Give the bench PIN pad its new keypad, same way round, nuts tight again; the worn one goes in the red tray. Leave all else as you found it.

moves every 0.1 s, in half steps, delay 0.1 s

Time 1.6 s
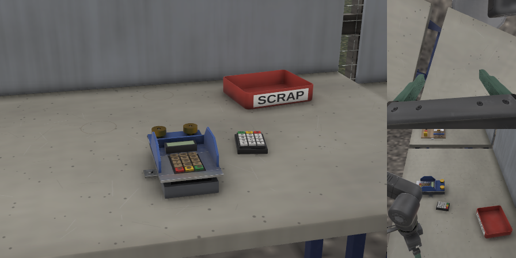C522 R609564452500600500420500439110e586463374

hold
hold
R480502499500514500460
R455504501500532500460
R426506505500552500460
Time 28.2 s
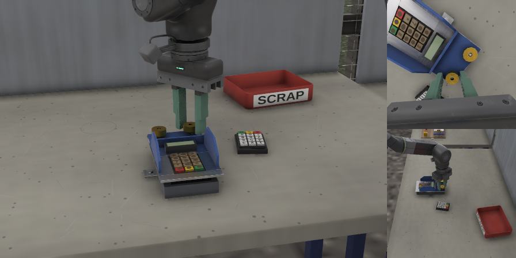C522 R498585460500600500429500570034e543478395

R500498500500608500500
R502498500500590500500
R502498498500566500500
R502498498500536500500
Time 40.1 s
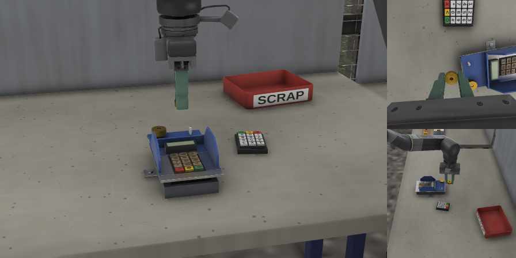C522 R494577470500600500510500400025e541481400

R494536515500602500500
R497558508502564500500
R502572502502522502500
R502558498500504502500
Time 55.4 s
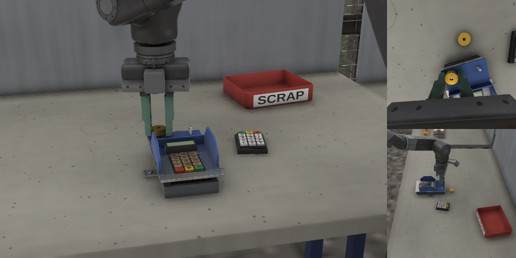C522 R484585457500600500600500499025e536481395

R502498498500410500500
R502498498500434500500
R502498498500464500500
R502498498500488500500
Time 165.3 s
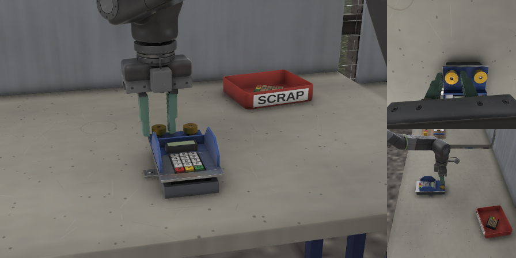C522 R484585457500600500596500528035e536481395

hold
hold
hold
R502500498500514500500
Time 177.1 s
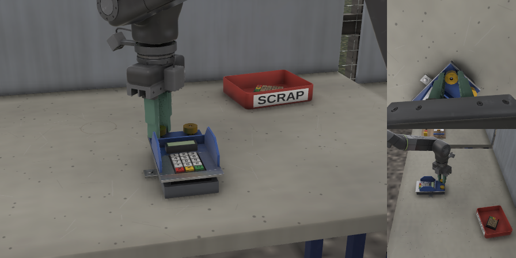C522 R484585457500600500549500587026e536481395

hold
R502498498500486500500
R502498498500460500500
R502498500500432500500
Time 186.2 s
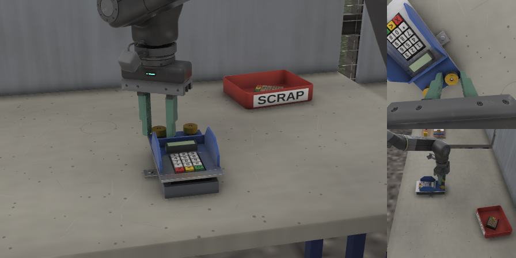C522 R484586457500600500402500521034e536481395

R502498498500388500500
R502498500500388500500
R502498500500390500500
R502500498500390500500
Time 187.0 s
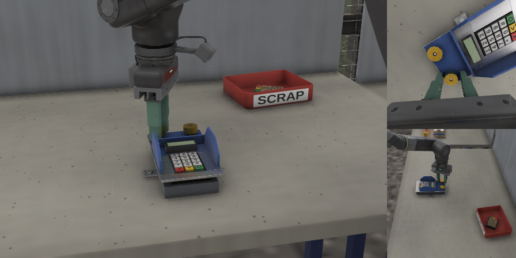C522 R484586457500600500479500402034e536481395

R502498500500390500500
R502498498500392500500
R502500498502408500500
R502500498502428500500
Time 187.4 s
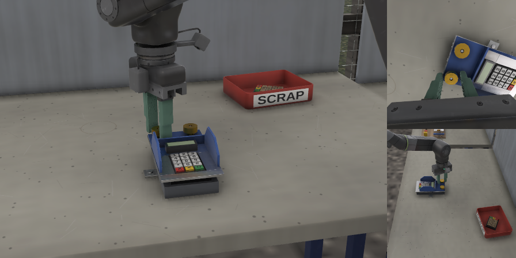C522 R484585457500600500566500425034e536481395

R500498498500458500500
hold
R502498500
hold
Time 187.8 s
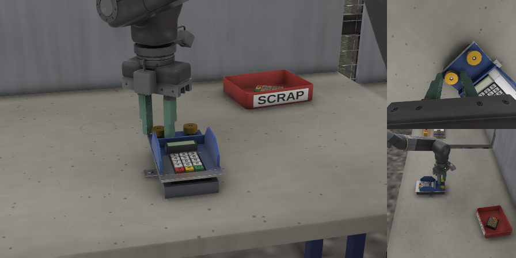C522 R484586457500600500588500452034e536481395

hold
hold
R502498498500500500466
hold
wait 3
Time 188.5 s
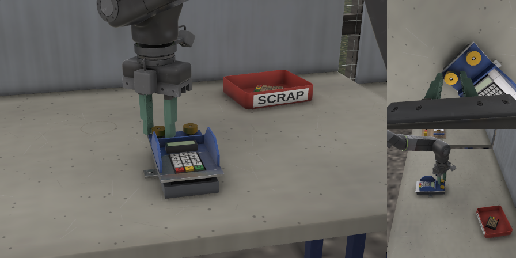C522 R484585457500600500588500452034e536481395

R502500498
R502500498500516500500
R502500498500544500500
R502500498500572500500
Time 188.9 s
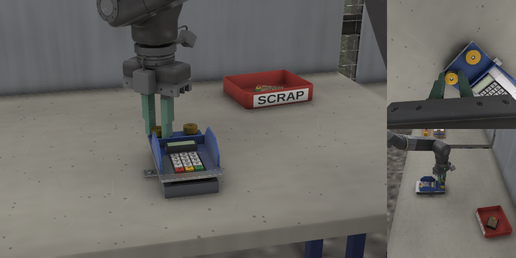C522 R484585457500600500583500444024e536481395

R502500498500592500500
R502500498500604500500
R502500498500608500500
R502500498500608500500
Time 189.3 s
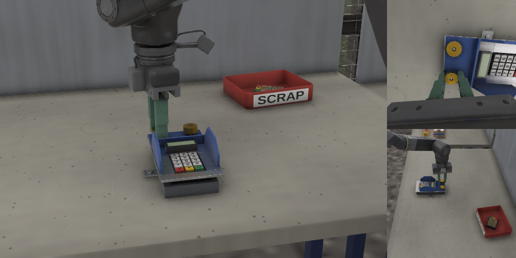C522 R484585457500600500527500404024e536481395

R502500498500606500500
R502498498500606500500
R503498496500608500500
R503498496500608500500
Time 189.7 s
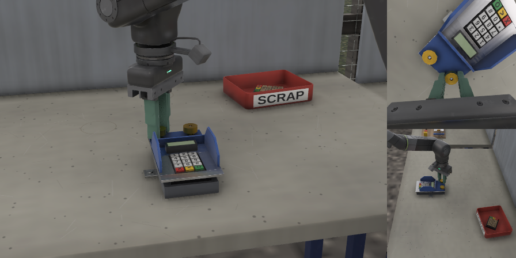C522 R484586458500600500449500414024e536481395

R503498496500608500500
R503498496500608500500
R503498496500608500500
R503498496500606500500
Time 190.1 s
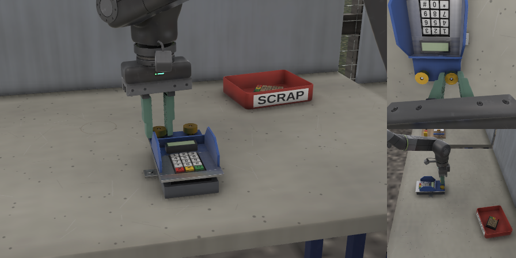C522 R484586458500600500405500469024e536481395

R503498496500606502500
R503498496500608502500
R501498496500610502500
R502498498500610500500
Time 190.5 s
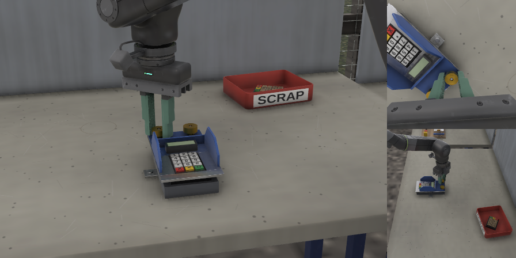C522 R484586457500600500417500555026e536481395

R504498501500610500500
R504498499500600500500
R502498498500586500500
R503498496500562500500
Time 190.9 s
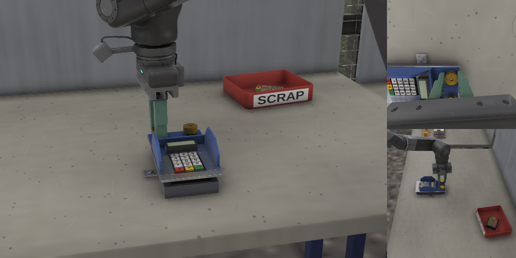C522 R484586457500600500478500597025e536481395

R503498496500530500500
hold
hold
R502498498500502500515
hold
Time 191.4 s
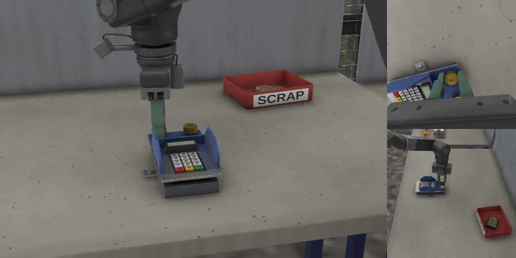C522 R484586457500600500497500600025e536481395

hold
hold
R500496498
R500476498
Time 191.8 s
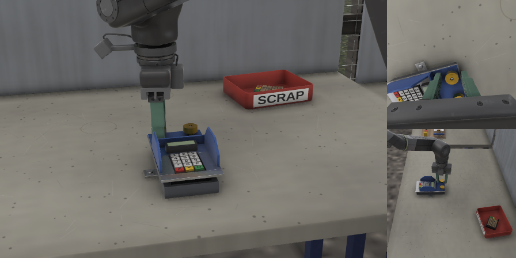C522 R484585457500600500498500600040e536481395

R502452498
R502440500
R502444500
R502466500
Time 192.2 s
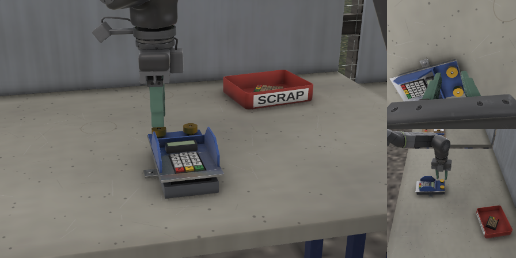C522 R484577457500600501498499600040e538479393

hold
R500500498
hold
R505496497500500500540
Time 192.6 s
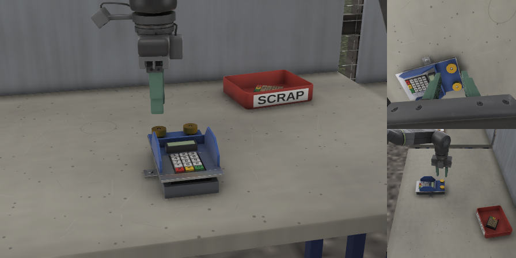C522 R484573457500600500498500600040e539478392

R514484488500500500540
R526470476500500500540
R541450458500500502540
R551436447500500502538
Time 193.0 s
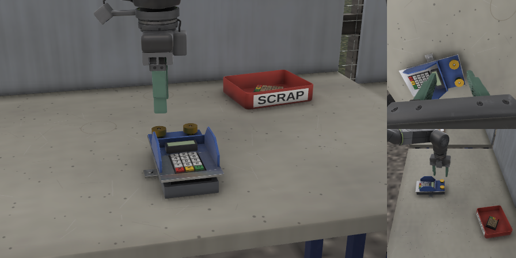C522 R487570455500600500498500600072e542476390

R546444453500500500500
R534462467
R517482484
hold
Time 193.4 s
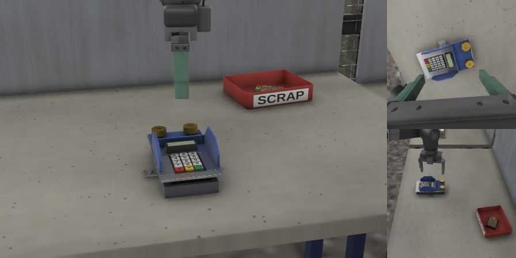C522 R496559445499600501498499600110e554469380

hold
R502498500
hold
hold
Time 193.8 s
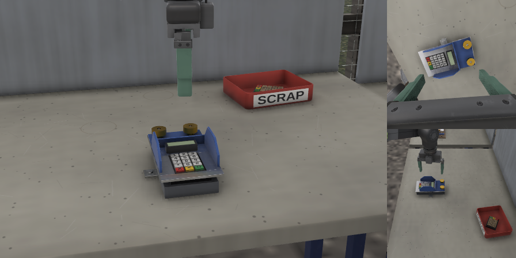C522 R496558445500600500498500600110e554468379

hold
hold
hold
hold
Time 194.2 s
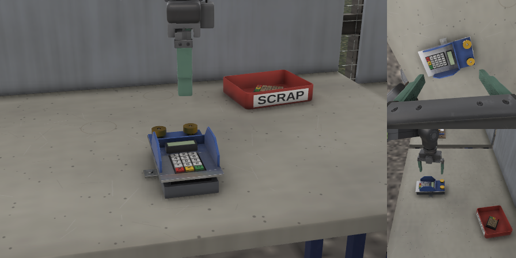C522 R496558445500600500498500600110e554468379

hold
hold
hold
hold
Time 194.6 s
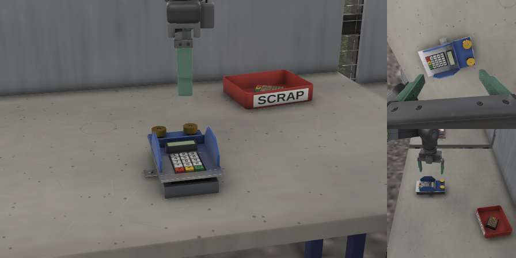C522 R496558445500600500498500600110e554468379

done
